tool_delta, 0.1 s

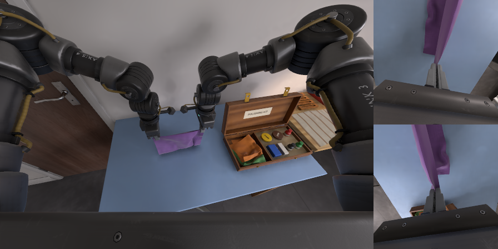R 73 481 351, 0 100 0, -21 0 98, 3. L -136 480 308, 0 100 0, 21 0 -98, 2. Base. Head 0 52. Camera 647, 0 78 62, 100 0 0

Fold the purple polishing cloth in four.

R500486512500500500499 L500514513500500500499 B500500500 E500500
